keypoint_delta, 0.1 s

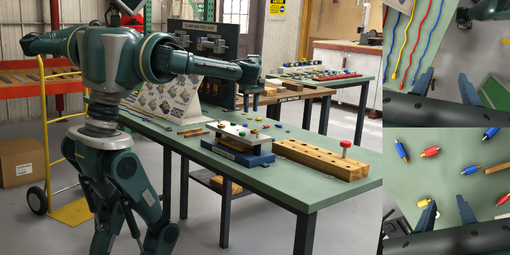R 277 441 1841, 2 100 -2, -86 0 -52, 40. L -445 325 2053, 0 100 0, -66 0 -75, 50. Base. Camera 506, 1 28 96, 100 -3 0

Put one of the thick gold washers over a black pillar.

R500500499500499500500499500 L500500499 B514527526
